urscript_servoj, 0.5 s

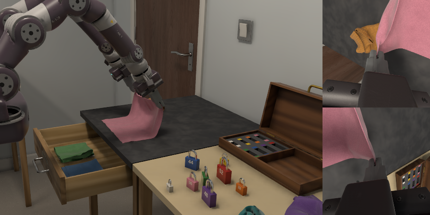R joints -9 35 13 90 -20 13 -63, 609 -117 948, 51 1 -86, 86 1 51, 2. L joints -9 35 10 93 -22 13 -60, 605 121 949, 50 0 -86, -86 -1 -50, 3. Torso joints 683. Base. Camera 10 -1281 1363, 44 84 -31, 89 -46 2
servoj([-0.1602, 0.6047, 0.2269, 1.5700, -0.3435, 0.2230, -1.1035]) # right
rq_move(250) # right
servoj([-0.1572, 0.6157, 0.1780, 1.6193, -0.3886, 0.2187, -1.0488]) # left
rq_move(247) # left
set_torso([0.683])
set_base([0.000, 0.000, 0.0000])

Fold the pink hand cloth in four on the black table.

servoj([-0.1715, 0.4109, 0.4861, 1.6075, -0.6850, 0.1231, -0.7465]) # right
rq_move(255) # right
servoj([-0.1699, 0.4248, 0.4457, 1.6368, -0.7581, 0.1318, -0.6656]) # left
rq_move(240) # left
